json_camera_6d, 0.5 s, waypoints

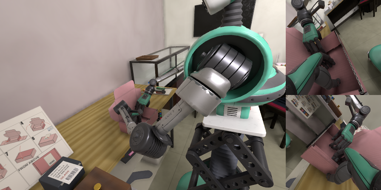R 5 127 1010, -11 90 43, -55 31 -78, 49, tips 16 16 125, 21 80 125, 4 80 125, -12 73 122, -28 78 110. L -38 198 899, 11 90 41, -40 42 -81, 47, tips 15 -16 124, 21 -78 125, 4 -78 125, -13 -78 122, -27 -80 109. Base. Camera 563, -10 -90 -41
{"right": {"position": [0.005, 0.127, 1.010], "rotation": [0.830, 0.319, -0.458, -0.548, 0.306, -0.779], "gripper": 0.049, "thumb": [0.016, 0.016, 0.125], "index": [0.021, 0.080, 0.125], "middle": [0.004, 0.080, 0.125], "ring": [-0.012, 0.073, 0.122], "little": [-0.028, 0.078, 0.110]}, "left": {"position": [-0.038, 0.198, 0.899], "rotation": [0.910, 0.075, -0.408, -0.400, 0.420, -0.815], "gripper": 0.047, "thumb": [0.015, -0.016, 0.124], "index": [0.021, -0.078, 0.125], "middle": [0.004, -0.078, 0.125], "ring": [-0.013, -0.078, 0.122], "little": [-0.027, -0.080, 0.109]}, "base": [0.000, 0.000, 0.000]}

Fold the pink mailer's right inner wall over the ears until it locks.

{"right": {"position": [0.009, 0.131, 1.018], "rotation": [0.821, 0.440, -0.363, -0.539, 0.392, -0.746], "gripper": 0.031, "thumb": [0.016, 0.026, 0.123], "index": [0.021, 0.069, 0.124], "middle": [0.004, 0.074, 0.124], "ring": [-0.012, 0.071, 0.121], "little": [-0.027, 0.073, 0.110]}, "left": {"position": [-0.037, 0.208, 0.900], "rotation": [0.909, 0.070, -0.411, -0.402, 0.411, -0.818], "gripper": 0.051, "thumb": [0.016, -0.014, 0.125], "index": [0.021, -0.078, 0.125], "middle": [0.003, -0.080, 0.126], "ring": [-0.013, -0.078, 0.122], "little": [-0.027, -0.080, 0.109]}, "base": [0.000, 0.000, 0.000]}
